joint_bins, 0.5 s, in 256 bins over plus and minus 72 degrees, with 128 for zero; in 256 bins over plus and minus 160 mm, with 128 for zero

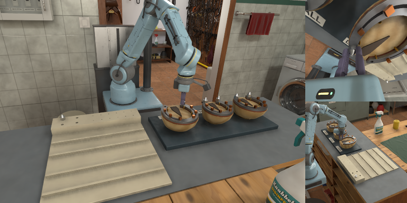R joints -51 25 -37 110 3 61 111, 471 180 117, -2 1 -100, 84 -54 -2, 17. Torso joints 437. Base. Camera 1159 -196 486, -85 30 -44, 31 95 3

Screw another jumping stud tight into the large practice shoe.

128 128 128 127 126 130 127 0 128 128 128 128
